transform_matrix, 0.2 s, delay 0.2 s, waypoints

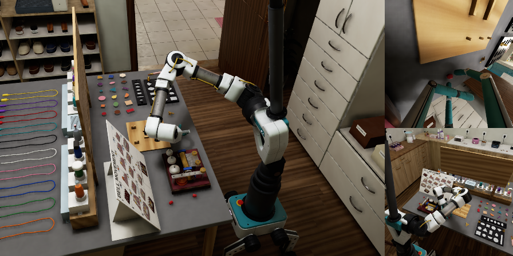R 421 -255 13, -35 -62 -71, -34 -62 71, 53, tips 0 54 155, 19 11 199, -20 11 199. Base. Camera 758 982 1228, -23 -71 -67, -96 26 6
matrix: 0.874 -0.340 -0.348 0.421 -0.486 -0.619 -0.617 -0.255 -0.006 0.708 -0.706 0.013; gripper: 0.053; thumb: 0.000 0.054 0.155; index: 0.019 0.011 0.199; middle: -0.020 0.011 0.199
base: 0.000 0.000 0.000

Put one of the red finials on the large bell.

matrix: 0.875 -0.346 -0.340 0.421 -0.485 -0.621 -0.615 -0.254 0.001 0.703 -0.711 0.006; gripper: 0.048; thumb: 0.000 0.053 0.155; index: 0.014 0.008 0.201; middle: -0.014 0.008 0.200
